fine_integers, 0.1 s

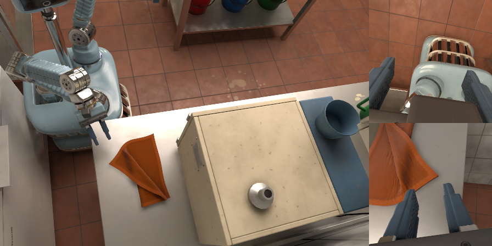R 94 -493 963, 23 -73 -64, -96 -30 0, 35. L 424 203 934, 0 0 -100, 0 -100 0, 94. Camera 140 -842 1971, 24 32 -91, 96 -23 17
9425,-49314,96332,19833,-14604,9257,3546,42404,20281,93425,31414,-1,-26,9400

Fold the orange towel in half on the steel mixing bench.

9685,-50066,96132,20068,-14371,9361,3546,42409,20287,93419,31414,1,-16,9400
